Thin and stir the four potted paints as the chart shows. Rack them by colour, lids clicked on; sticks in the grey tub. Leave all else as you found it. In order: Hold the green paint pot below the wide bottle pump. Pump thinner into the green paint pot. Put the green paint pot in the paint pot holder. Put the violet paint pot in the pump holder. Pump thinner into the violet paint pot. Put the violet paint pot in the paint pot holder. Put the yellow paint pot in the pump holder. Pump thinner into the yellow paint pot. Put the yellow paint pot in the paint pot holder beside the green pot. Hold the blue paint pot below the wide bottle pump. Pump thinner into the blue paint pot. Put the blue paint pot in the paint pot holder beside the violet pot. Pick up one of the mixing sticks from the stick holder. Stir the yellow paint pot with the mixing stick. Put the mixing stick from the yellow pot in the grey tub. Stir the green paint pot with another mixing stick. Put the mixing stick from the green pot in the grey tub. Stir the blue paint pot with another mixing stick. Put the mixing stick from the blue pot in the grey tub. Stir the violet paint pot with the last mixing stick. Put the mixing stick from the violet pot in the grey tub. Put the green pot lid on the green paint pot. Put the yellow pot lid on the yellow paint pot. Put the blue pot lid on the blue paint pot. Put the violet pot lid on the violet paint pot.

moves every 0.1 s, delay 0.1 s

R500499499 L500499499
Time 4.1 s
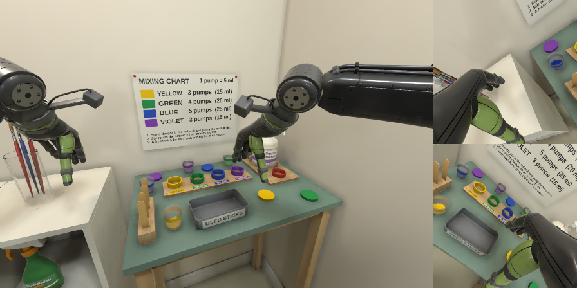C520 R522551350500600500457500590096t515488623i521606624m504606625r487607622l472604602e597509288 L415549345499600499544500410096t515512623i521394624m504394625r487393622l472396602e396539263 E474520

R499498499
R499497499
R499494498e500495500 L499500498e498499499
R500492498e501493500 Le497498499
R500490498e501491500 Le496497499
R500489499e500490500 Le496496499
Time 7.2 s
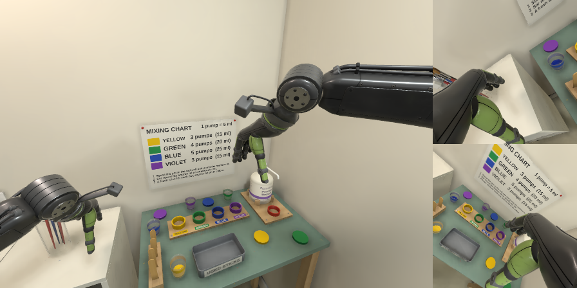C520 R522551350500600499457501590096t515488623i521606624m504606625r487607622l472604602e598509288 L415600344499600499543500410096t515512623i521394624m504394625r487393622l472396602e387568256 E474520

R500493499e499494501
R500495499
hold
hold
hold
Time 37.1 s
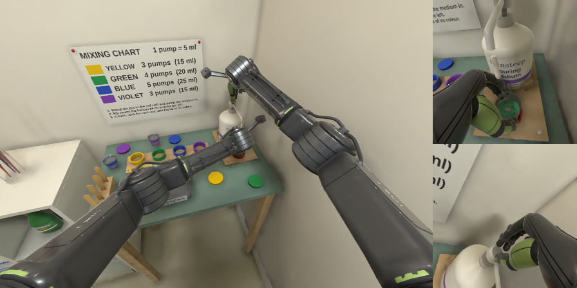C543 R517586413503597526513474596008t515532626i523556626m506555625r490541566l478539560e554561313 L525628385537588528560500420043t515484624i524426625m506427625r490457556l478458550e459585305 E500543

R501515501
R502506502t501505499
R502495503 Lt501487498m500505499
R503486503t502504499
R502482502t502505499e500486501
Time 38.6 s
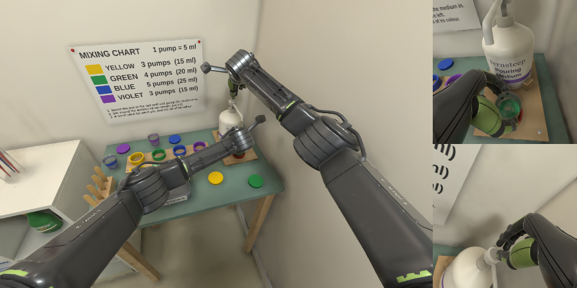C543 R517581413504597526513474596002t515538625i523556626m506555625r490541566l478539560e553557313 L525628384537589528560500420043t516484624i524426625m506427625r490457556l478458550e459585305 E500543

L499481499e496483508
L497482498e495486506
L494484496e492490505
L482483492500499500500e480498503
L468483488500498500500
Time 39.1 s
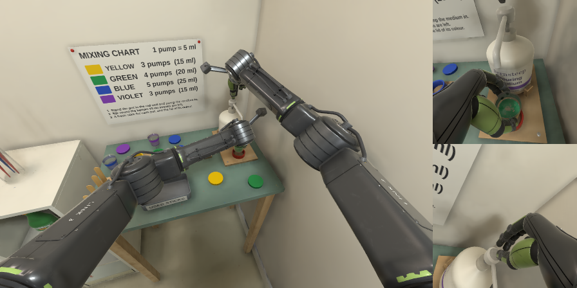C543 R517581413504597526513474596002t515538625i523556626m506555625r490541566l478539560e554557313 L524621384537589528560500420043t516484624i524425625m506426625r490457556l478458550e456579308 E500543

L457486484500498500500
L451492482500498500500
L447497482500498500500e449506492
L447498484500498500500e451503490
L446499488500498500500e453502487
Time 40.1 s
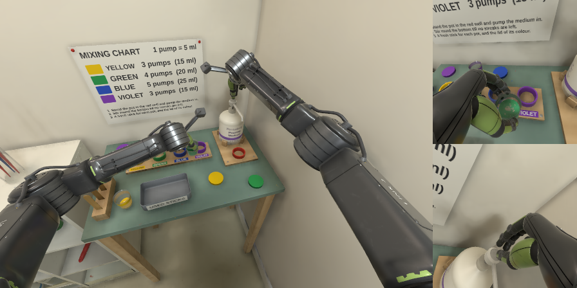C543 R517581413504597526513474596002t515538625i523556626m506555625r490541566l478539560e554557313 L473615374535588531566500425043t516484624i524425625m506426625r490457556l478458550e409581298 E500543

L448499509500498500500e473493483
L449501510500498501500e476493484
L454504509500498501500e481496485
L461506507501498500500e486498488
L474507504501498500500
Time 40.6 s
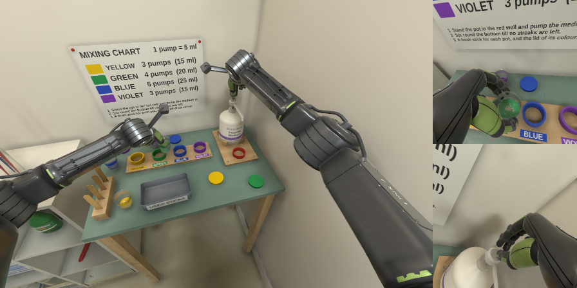C543 R517581413504597526513474596002t515538625i523556626m506555625r490541566l478539560e554557313 L446617379533589532569500428043t516484624i524425625m506426625r490457556l478458550e394578288 E500543

L487509502
L496505500
hold
hold
hold
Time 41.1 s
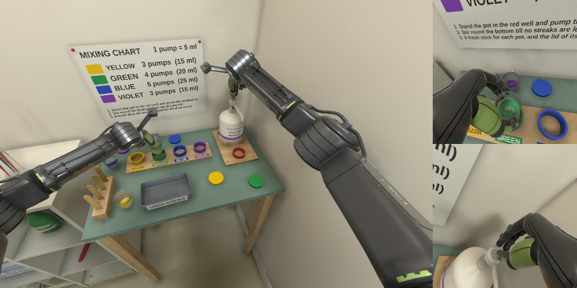C543 R517581413504597526513474596002t515538625i523556626m506555625r490541566l478539560e554557313 L438620381533589533570500429043t516484624i524425625m506426625r490457556l478458550e391579285 E500543

hold
hold
hold
L502498499
hold
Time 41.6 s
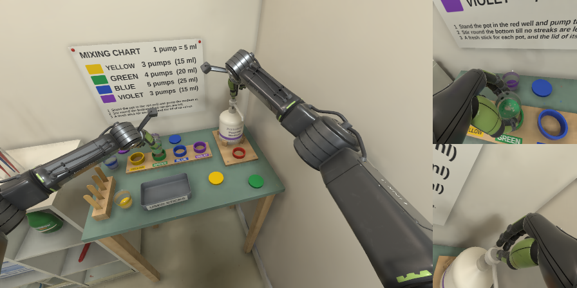C543 R517581413504597526513474596002t515538625i523556626m506555625r490541566l478539560e554557313 L438620381533589533570500429043t515484624i524425625m506426625r490457556l478458550e391579285 E500543

hold
hold
hold
hold
L501502500
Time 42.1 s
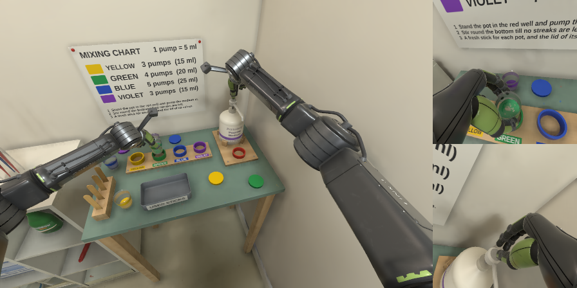C543 R517581413504597526513474596002t515538625i523556626m506555625r490541566l478539560e554557313 L438620381533589533570500429043t515484624i524425625m506426625r490457556l478458550e392579286 E500543

L501506500
L501511500
L500513500
L500513500
L501511499
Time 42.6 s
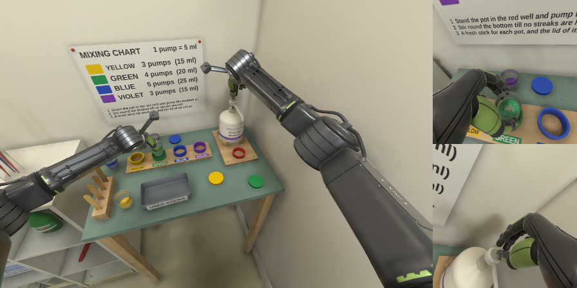C543 R517581413504597526513474596002t515538625i523556626m506555625r490541566l478539560e554557313 L438625381533589533570500429043t516484624i524425625m506426625r490457556l478458550e392581285 E500543

L502507499500500500500
L501505499
hold
hold
hold
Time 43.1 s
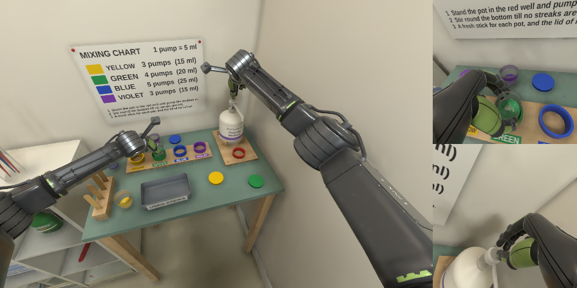C543 R517581413504597526513474596002t515538625i523556626m506555625r490541566l478539560e554557313 L438629382533588533570500429043t516484624i524425625m506427625r490457556l478458550e393582286 E500543

hold
hold
hold
hold
hold
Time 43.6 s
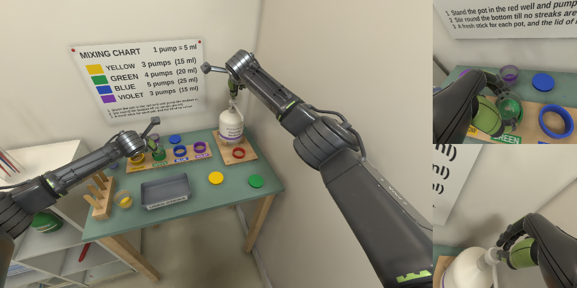C543 R517581413504597526513474596002t515538625i523556626m506555625r490541566l478539560e554557313 L438629382533588533570500429043t516484624i524425625m506427625r490457556l478458550e393582286 E500543

hold
hold
L500500499t501492499i500504499m500503499
L500499499t500498500i500501500m500501500
L501498499t500501500i500498500m500498500
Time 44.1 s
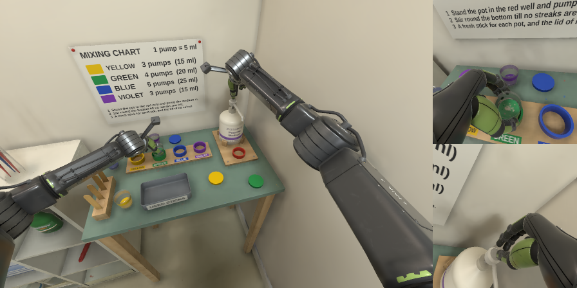C543 R517581413504597526513474596002t515538625i523556626m506555625r490541566l478539560e554557313 L438629382533588533570500429043t516484624i524426625m506427625r490457556l478458550e393582285 E500543

L501495499t500503500i500496500m500496500
L501489499t500506500i500493500m500491500r500500501l500500501
L501483499t500518500i500482500m500481500r500500503l500501503
L501483498500499500500t499514500i499485500r500501504l501503504
L501484499500498500500t499508500r500502507l500501504
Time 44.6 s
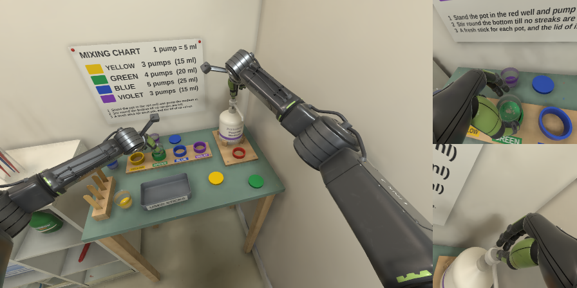C543 R517581413504597526513474596002t515538625i523556626m506555625r490541566l478539560e554557313 L438625381533589532570500429062t516493625i525416625m506416626r490457557l478459552e393581285 E500543

L497483503501495499500l500501502e502492506
L493481508501491499500t500499500r500499503l500500502
L487487523501489499500r500500502
L485495536502489499500l501500502
L486499539502490499500
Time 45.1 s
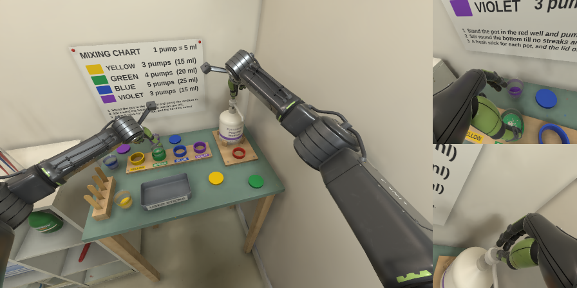C543 R517581413504597526513474596002t515538625i523556626m506555625r490541566l478539560e554557313 L434617387530588537578500438080t515501625i524406625m506406625r490459564l478460556e395578289 E500543

L489499534501492500500r500501501l500500502
L492498524501494500500l500500502
L495498514501496500500
L498498505
L500498500501499500500
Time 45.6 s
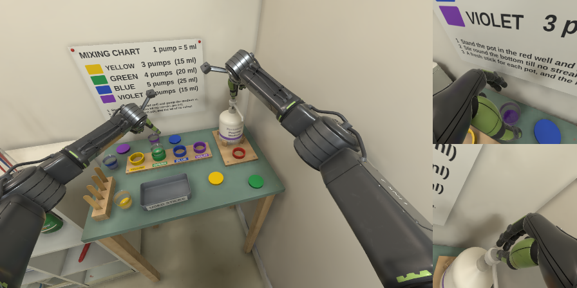C543 R517582413504597526513474596002t515538625i523556626m506555625r490541566l478539560e554557313 L428618403526587542586499449079t515500624i524406625m506406625r490460566l478461559e406577298 E500543

L501499499
hold
hold
hold
L501504498t500497500i500505500m500503500
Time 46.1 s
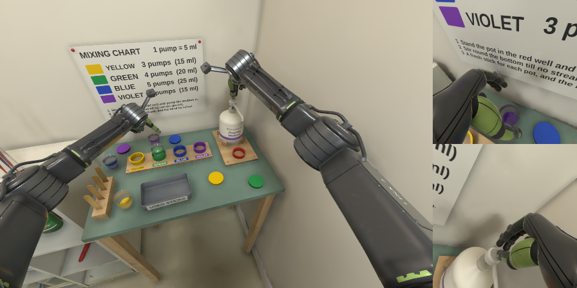C543 R517582413504597526513474596002t515538625i523556626m506555625r490541566l478539560e554557313 L428618403526587543586499449079t515500624i524406625m506406625r490460566l478461559e406577298 E500543

L501509498t500496500i500506500m500505500
L501514499t500496500i500506500m500505500
L501516499t500496500i500506500m500505500e505504501
L501517498t500496500i500506500m500505500e504504501
L501516498t500496500i500506500m500505500
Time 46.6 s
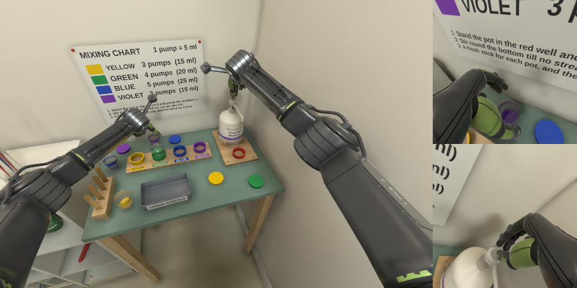C543 R517581413504597526513474596002t515538625i523556626m506555625r490541566l478539560e554557313 L428624403526587543586500449068t515496625i524414625m506411625r490460566l478461559e407579298 E500543

L501514499t500496500i500505500m500505500
L501510499t500496500i500505500m500505500
L500505499t500496500i500505500m500505500
L500503498t500496500i500505500m500505500
Lt500496500i500504500m500505500
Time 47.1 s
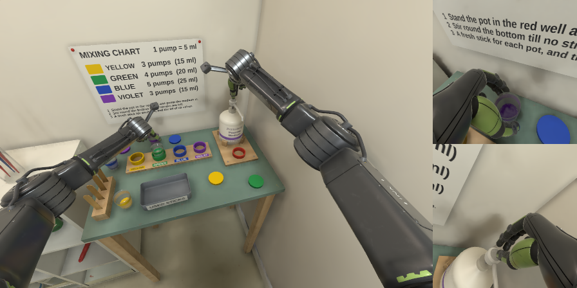C543 R517581413504597526513474596002t515538625i523556626m506555625r490541566l478539560e554557313 L428631403526587543586500449054t515490624i524423625m506419625r490460566l478461559e409582297 E500543

Lt500496500i500504500m500505500
Lt500495500i500504500m500505500
Lt500501500i500499500m500505500
Lt500501500m500505500
Lt500496500i500502500m500501500
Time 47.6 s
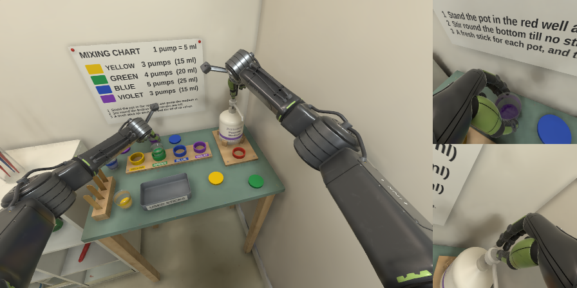C543 R517581413504597526513474596002t515538625i523556626m506555625r490541566l478539560e554557313 L428631403526587543586500449045t515487625i524426625m506427626r490460566l478461559e409582297 E500543

L501498499t500489499i500505500m500501499r500499498l501500499
L501494499t501485498i500506499m500503498r500500497l501500497
L502490499i499506499m500505498r500500497
L503486498t501487498i499508498m500507498r500500497l501500497
L506485498500501501500t501488499i499508499r500500497
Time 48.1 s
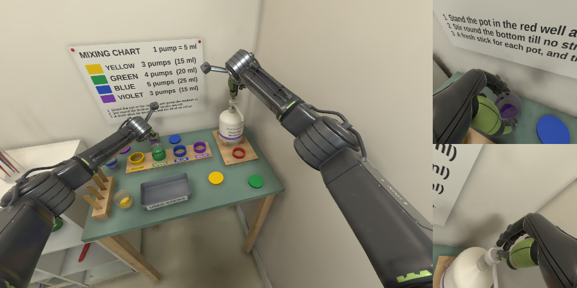C543 R517581413504597526513474596002t515538625i523556626m506555625r490541566l478539560e554557313 L429629403526587543586500449043t515484624i524427625m506426625r490460563l479460557e408581297 E500543

L517481499500503501500r500500497l500500498
L530480500500504501500i499507499r500500497l500500498
L542483500500504500500
L550488499499504500500t501487498r500499497l500499498e524495514
L553491497499504501500e526495513
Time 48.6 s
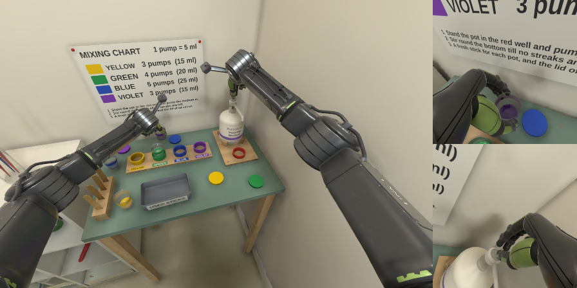C543 R517581413504597526513474596002t515538625i523556626m506555625r490541566l478539560e554557313 L440621403527587542584500445043t515485625i524427625m506427625r490460559l479460554e412579300 E500543

L553493495499504501500e527497511
L552495491500504500500r499499499l500499499
L551495487500504500500
L551496482499505501500
L549495480499505501500r500498499
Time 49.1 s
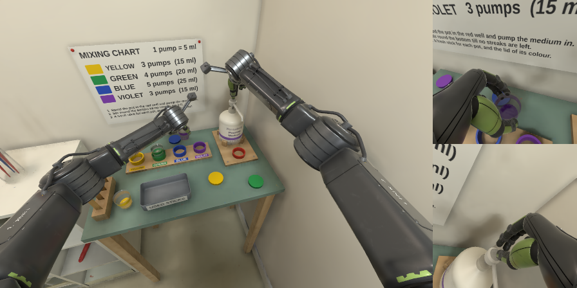C543 R517581413504597526513474596002t515538625i523556626m506555625r490541566l478539560e554557313 L468618400529587539579500439043t515485624i524427625m506427625r490459557l478459551e424579305 E500543

L549495478499504500500e522500505
L547496476499504500500e521499505
L547497475500504500500e522501503
L545499475500504501500
L542502476499504501500
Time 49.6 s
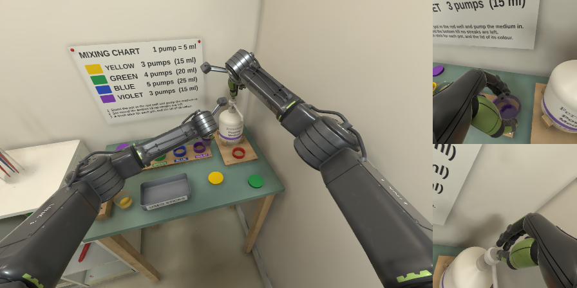C543 R517581413504597526513474596002t515538625i523556626m506555625r490541566l478539560e554557313 L493616388532588535574500433043t515485624i524427625m506427625r490457556l478459551e435580307 E500543

L535505479499504500500
L523507486499503500500
L511508493499502500500
L504505497500501500500
hold
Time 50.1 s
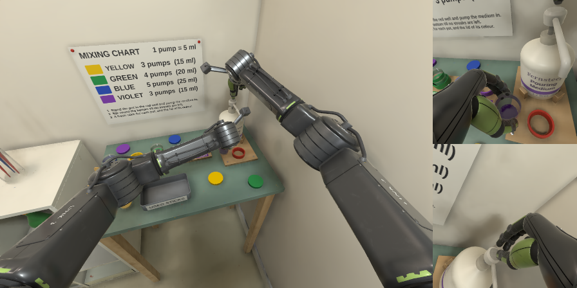C543 R517582413504597526513474596002t515538625i523556626m506555625r490541566l478539560e553557313 L509620380533589532570500429043t515485624i524427625m506427625r490457556l478459551e443583307 E500543

hold
hold
hold
hold
L498499499
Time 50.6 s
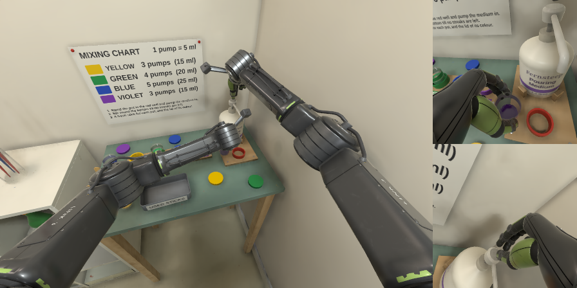C543 R517582413504597526513474596002t515538625i523556626m506555625r490541566l478539560e554557313 L509620379533589532570500429043t515485624i524427625m506427625r490457556l478459551e444583307 E500543

hold
hold
hold
L505499500
L513500503
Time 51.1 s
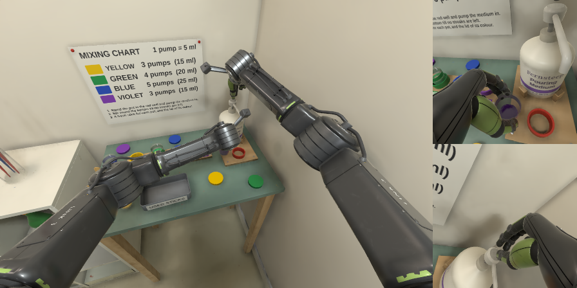C543 R517582413504597526513474596002t515538625i523556626m506555625r490541566l478539560e554557313 L509620380533589532570500429043t515485624i524427625m506427625r490457556l478459551e443583307 E500543

L524501507e528490503
L532501509e536482504
L531501508e536481503
L524501507e532484501
L513505504e520493498
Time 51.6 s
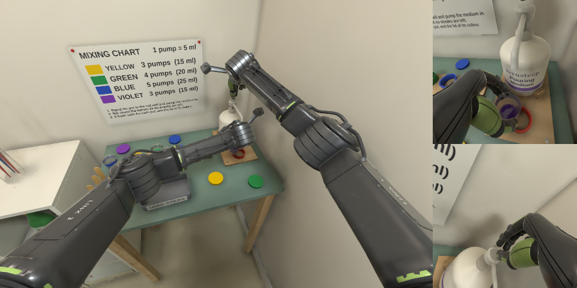C543 R517582413504597526513474596002t515538625i523556626m506555625r490541566l478539560e553557313 L521622383533589532570500428043t515485624i524427625m506427625r490457556l478459551e457577308 E500543

L504509500
L498513498
L498511499
L499508499t502487499m500506499
L499505499
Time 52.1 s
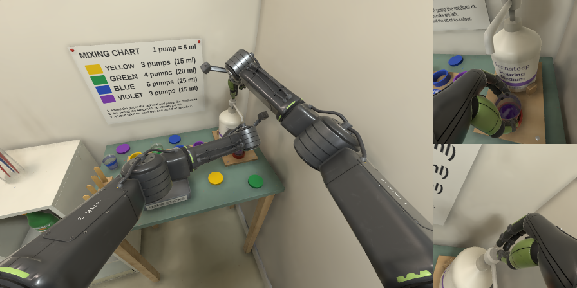C543 R517581413504597526513474596002t515538625i523556626m506555625r490541566l478539560e554557313 L525627385533589532570500428043t515485624i524428625m506427625r490457556l478459551e463577307 E500543

hold
hold
hold
L499501499
R500500498
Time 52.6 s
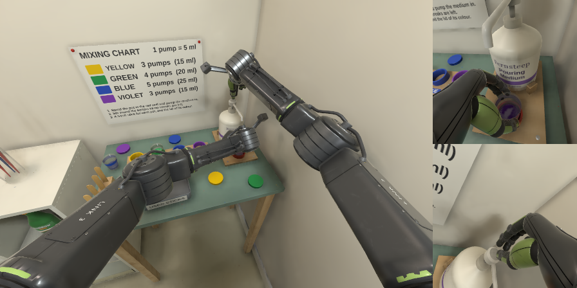C543 R517581413504597526513474596002t515538625i523556626m506555625r490541566l478539560e553557313 L525628385533589533570500428043t516486625i524428625m506428625r490457556l478459551e463578307 E500543

R500509498
R500519499
R500523499
R500523499 Lt500486498m500505499
R501518499
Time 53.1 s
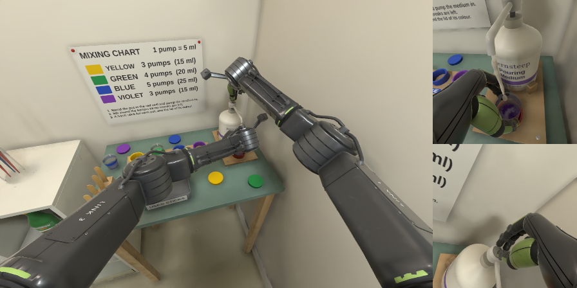C543 R516587413503596526513474596001t514540624i523556626m506555625r490541566l478539560e554561313 L525628385533589533570500428043t516486625i524428625m506428625r490457556l478459551e463578308 E500543

R501510500
R502500501t501494501
R501489501
R501484501t501493502
R500484500t501493502
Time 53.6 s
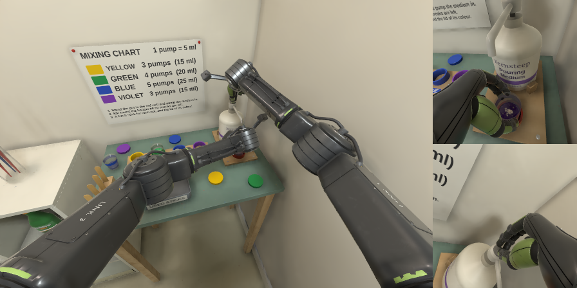C543 R517586413503597526513474596000t515541623i523556626m506555625r490541566l478539560e554560314 L525628385533589533570500428043t516485625i524428625m506428626r490457556l478459551e463578308 E500543

R500497498
R500512498t500499500
R500522498t499502500
R500523499t499503500
R501518500
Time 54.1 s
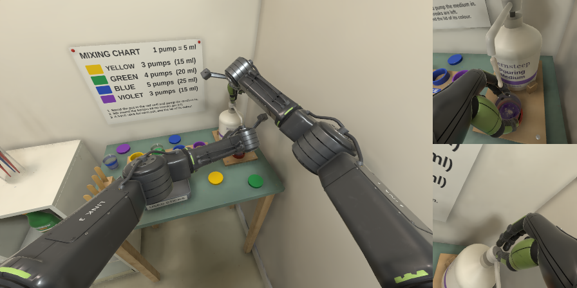C543 R516587413503597526513474596003t515537624i523556626m506555625r490541566l478539560e554561313 L525628385533589533570500428043t516485624i524428625m506428626r490457556l478459551e463578308 E500543

R502511501 Lt499487498
R502500501t500495501
R502489501
R501484500t499493502
R501484499t498493502
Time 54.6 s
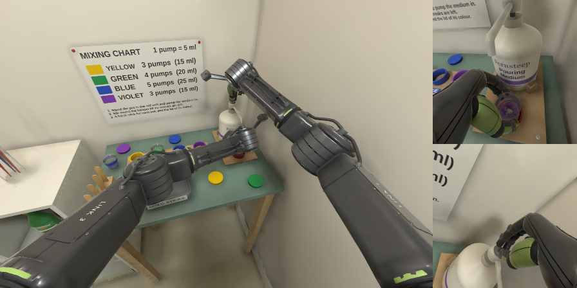C543 R516586413503597526513474596000t516542623i523556626m506555625r490541566l478539560e553560314 L525628385533589532570500428043t515485624i524428625m506428626r490457556l478459551e463578308 E500543

R500497498
R500512498t500499500
R500522499t500502499
R500524499
R500518500t501501500
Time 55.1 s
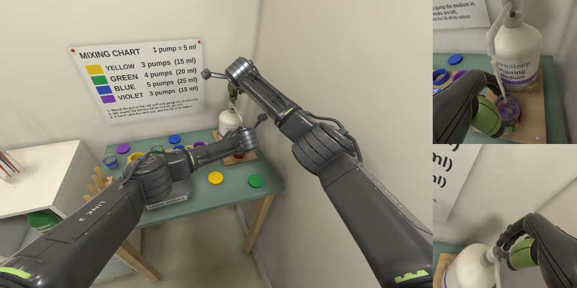C543 R516587413503597526513474596002t514538624i523556626m506555625r490541566l478539560e554561313 L525628385533589532570500428043t515486624i524428625m506428626r490457556l478459551e463578308 E500543

R501510501t501498501
R502499501t501495502e500494501
R501489501t501494503
R501483500t501493503
R500482499t500493502
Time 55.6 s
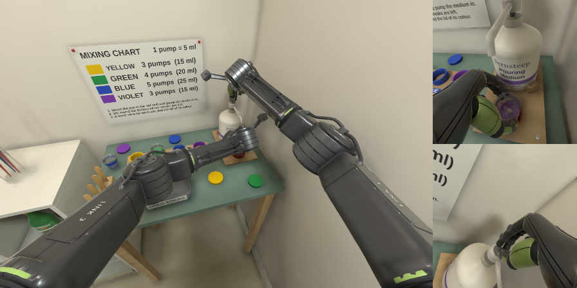C543 R517586413503597526513474596000t515542623i523556626m506555625r490541566l478539560e554560314 L525628385533589532570500428043t515485624i524428625m506428626r490457556l478459551e463578308 E500543

R500488498t500493501
R500493498t500499500
Rt500502499
Lt501487499
R499499499t499502499
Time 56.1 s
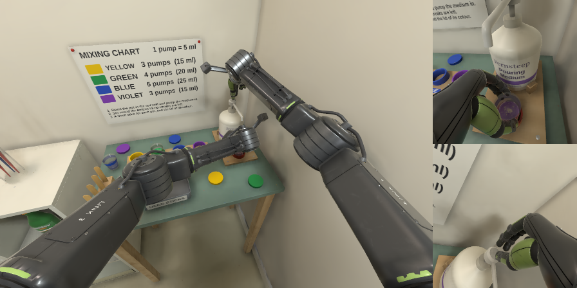C543 R517581413504597526513474596004t516536625i523556626m506555625r490541566l478539560e553557313 L525628385533589532570500428043t515486624i524428625m506428625r490457556l478459551e463578307 E500543

hold
L499499499
L499495499
L499489499
L500483499e499486504
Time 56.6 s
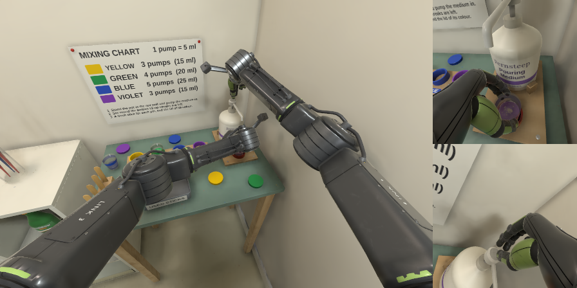C543 R517581413504597526513474596002t515538624i523556626m506555625r490541566l478539560e553557313 L525627385533589532570500428043t515486624i524428625m506428626r490457556l478459551e463578307 E500543

L498482498e497483506
L494483496500499500500
L486487492500497500500
L473488486500495500500
L460490485500494500500
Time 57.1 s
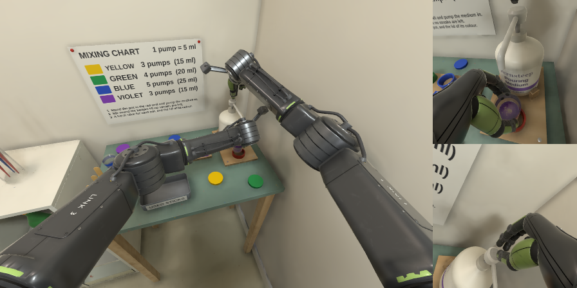C543 R517581413504597526513474596002t515538624i523556626m506555625r490541566l478539560e553557313 L522620383532589533571500430043t515485624i524428625m506428626r490457556l478459551e458572309 E500543

L450492491500493500500e456499502
L446494501500492500500e461496501
L447494513499492500500
L451496521499492500500
L456500524500492500500
